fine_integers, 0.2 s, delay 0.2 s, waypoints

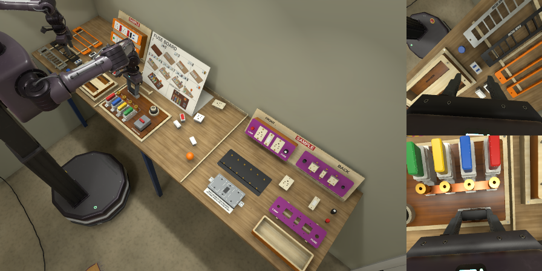R 493 -112 51, -25 0 -97, 0 100 0, 53. L 420 344 132, 0 0 -100, 70 71 0, 58. Base. Camera -47 -1122 1270, 40 35 -85, 66 -75 0
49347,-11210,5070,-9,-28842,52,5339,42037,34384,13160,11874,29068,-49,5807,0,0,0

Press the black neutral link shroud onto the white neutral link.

48962,-11250,3504,10,-28783,-35,4365,41991,34391,13168,11895,29134,-38,5807,3,-16,1
